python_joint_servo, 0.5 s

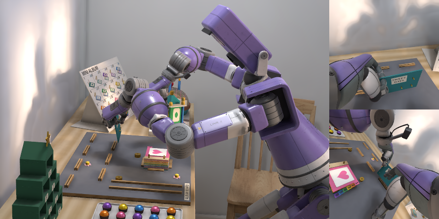R joints 135 53 -87 127 73 -72 53, 483 -96 178, 3 -1 -100, 90 43 2, 96, tips 15 -13 123, 24 106 124, 7 106 125, -10 40 66. L joints 100 19 -51 89 49 -85 73, 625 -15 128, -9 -48 -87, -97 -16 18, 0, tips 17 -39 106, 19 -51 108, 7 -44 67, -10 -40 59. Torso joints 328. Base. Camera 365 1854 763, 4 -96 -28, -100 -5 6
right.servo_j([2.358, 0.917, -1.523, 2.221, 1.272, -1.250, 0.927])
right.gripper.move(0.096)
right.move_thumb(0.015, -0.013, 0.123)
right.move_index(0.024, 0.106, 0.124)
right.move_middle(0.007, 0.106, 0.125)
right.move_ring(-0.010, 0.040, 0.066)
left.servo_j([1.739, 0.337, -0.894, 1.548, 0.855, -1.478, 1.278])
left.gripper.move(0.000)
left.move_thumb(0.017, -0.039, 0.106)
left.move_index(0.019, -0.051, 0.108)
left.move_middle(0.007, -0.044, 0.067)
left.move_ring(-0.010, -0.040, 0.059)
torso.move(0.328)
base.move(0.000, 0.000, 0.000)

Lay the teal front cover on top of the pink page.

right.servo_j([2.416, 0.632, -1.540, 2.163, 0.960, -1.247, 1.050])
right.move_ring(-0.010, 0.041, 0.065)
left.servo_j([1.714, 0.446, -0.632, 1.400, 1.320, -1.759, 1.400])
left.move_thumb(0.020, -0.055, 0.095)
left.move_index(0.022, -0.035, 0.096)
left.move_middle(0.007, -0.045, 0.063)
left.move_ring(-0.010, -0.041, 0.057)
